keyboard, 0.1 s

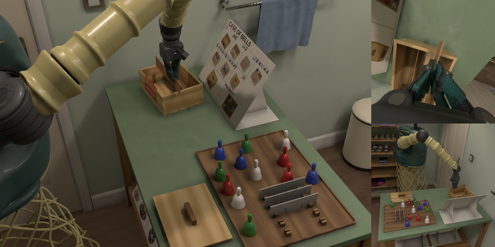R -91 961 1521, -3 100 6, -89 0 -46, 2. Base. Camera 1125, -2 62 78, 100 4 0

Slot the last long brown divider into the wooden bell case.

> a2 f1 w4 x2
